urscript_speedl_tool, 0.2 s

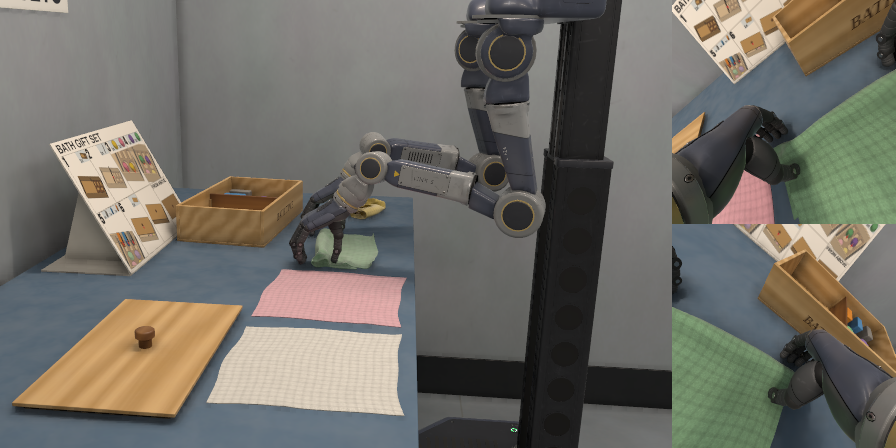R -18 459 1664, -1 100 -6, -100 -1 9, 51, tips 15 14 125, 21 80 125, 4 80 125, -13 81 121, -28 83 109. L -29 458 1455, -1 100 7, 100 1 -9, 52, tips 15 -13 125, 21 -80 125, 4 -80 125, -13 -81 122, -28 -83 109. Base. Camera 475, 0 26 97, 100 -2 0

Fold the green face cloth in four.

speedl(in_tool([-0.002, -0.001, 0.012, 0.00, 0.00, 0.00]), a=5) # right
rq_move(117) # right
set_thumb([0.000, 0.000, 0.000]) # right
set_index([0.000, 0.000, 0.000]) # right
set_middle([0.000, 0.000, 0.000]) # right
set_ring([0.000, 0.000, 0.000]) # right
set_little([0.000, 0.000, 0.000]) # right
speedl(in_tool([0.000, 0.001, 0.011, 0.00, 0.00, 0.00]), a=5) # left
rq_move(117) # left
set_thumb([0.000, 0.000, 0.000]) # left
set_index([0.000, 0.000, 0.000]) # left
set_middle([0.000, 0.000, 0.000]) # left
set_ring([0.000, 0.000, 0.000]) # left
set_little([0.000, 0.000, 0.000]) # left
set_base([0.000, 0.000, 0.00])
